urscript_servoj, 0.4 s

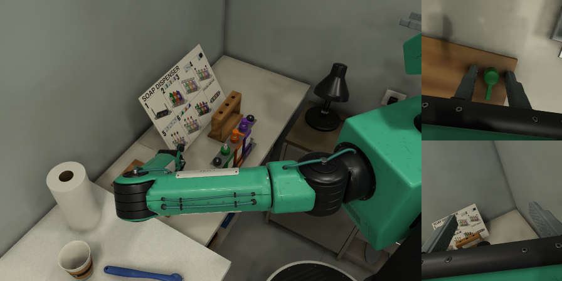R joints 57 110 -54 134 -24 0 -42, 499 -386 532, 89 46 -7, 43 -87 -22, 110. L joints 80 70 -119 98 -95 41 -21, 504 447 23, 13 -16 -98, -77 -64 0, 42. Torso joints 793. Base. Camera -261 656 1136, 62 -27 -74, -39 -92 1
servoj([1.0034, 1.9207, -0.9439, 2.3388, -0.4273, 0.0055, -0.7325]) # right
rq_move(0) # right
servoj([1.3989, 1.2244, -2.0855, 1.7130, -1.6583, 0.7141, -0.3752]) # left
rq_move(157) # left
set_torso([0.793])
set_base([0.000, 0.000, 0.0000])

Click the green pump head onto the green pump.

servoj([1.3990, 1.2258, -2.0843, 1.7115, -1.6544, 0.7164, -0.3802]) # left
rq_move(255) # left
